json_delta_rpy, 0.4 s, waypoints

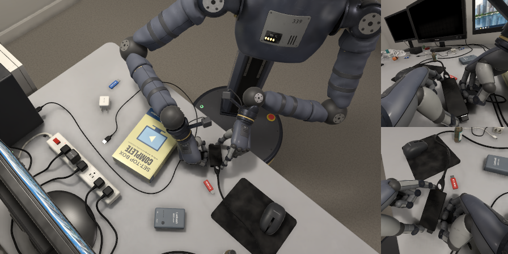R 416 -170 13, -43 46 -78, 90 18 -39, 0, tips 16 36 107, 21 53 108, 7 45 63, -10 43 56, -22 41 51. L 428 -119 35, 38 -44 -81, -92 -21 -32, 63, tips 14 8 123, 14 -94 126, 7 -45 63, -10 -43 56, -22 -42 51. Base. Camera 880 -230 1028, -48 0 -88, -14 99 7

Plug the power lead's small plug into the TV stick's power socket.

{"right": {"position": {"x": 1.5, "y": -11.2, "z": -2.5}, "rotation": {"roll": 0.4, "pitch": -9.8, "yaw": -4.7}, "thumb": {"thumb_x": 2.2, "thumb_y": 7.8, "thumb_z": -4.4}, "index": {"index_x": -0.4, "index_y": -6.2, "index_z": -3.5}, "middle": {"middle_x": 0.0, "middle_y": 0.0, "middle_z": -0.1}, "ring": {"ring_x": -0.2, "ring_y": 0.2, "ring_z": -0.2}, "little": {"little_x": 0.7, "little_y": 0.2, "little_z": 0.7}}, "left": {"position": {"x": 0.1, "y": -0.6, "z": 0.0}, "rotation": {"roll": 0.0, "pitch": -0.1, "yaw": 0.1}, "grip": 0.50, "thumb": {"thumb_x": 3.5, "thumb_y": -33.1, "thumb_z": 1.9}, "index": {"index_x": 2.0, "index_y": 29.2, "index_z": -0.8}, "middle": {"middle_x": 0.0, "middle_y": -0.1, "middle_z": 0.0}, "ring": {"ring_x": -0.1, "ring_y": -0.2, "ring_z": -0.3}, "little": {"little_x": 0.3, "little_y": -0.1, "little_z": 0.1}}}
